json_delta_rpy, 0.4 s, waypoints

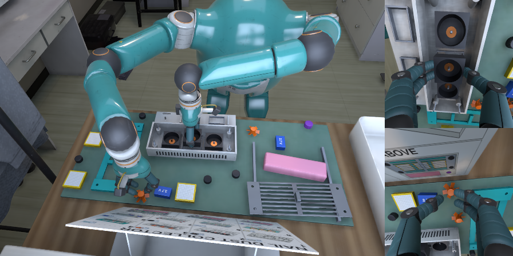R 634 -278 860, -1 0 -100, -4 -100 0, 19, tips 0 -18 145, 12 18 146, -12 17 146. L 435 -159 857, -4 0 -100, 100 2 -4, 49, tips 0 33 145, 12 -33 146, -12 -33 146. Base. Camera 966 -76 1519, -64 -10 -76, -11 99 -3

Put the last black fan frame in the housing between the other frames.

{"right": {"thumb": {"thumb_x": 0.0, "thumb_y": -0.3, "thumb_z": 0.1}, "index": {"index_x": 0.0, "index_y": 0.4, "index_z": 0.1}, "middle": {"middle_x": 0.0, "middle_y": 0.4, "middle_z": 0.1}}, "left": {"position": {"x": -0.5, "y": -0.1, "z": -11.5}, "grip": 0.27, "thumb": {"thumb_x": 0.0, "thumb_y": -32.2, "thumb_z": -11.6}, "index": {"index_x": 0.0, "index_y": 26.0, "index_z": -7.0}, "middle": {"middle_x": 0.0, "middle_y": 26.0, "middle_z": -7.0}}, "base": {"forward": -0.1, "left": 0.0, "turn_left": 0.0}}
